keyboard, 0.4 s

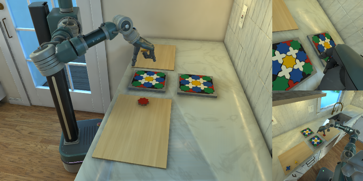R 35 447 888, 1 100 0, 92 -1 38, 66, tips 15 -8 124, 15 102 125, 7 43 74, -10 40 66, -21 39 59. Base. Camera 610, -1 57 82, 100 1 0

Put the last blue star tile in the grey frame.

> a9 f3 s6 e3 x1
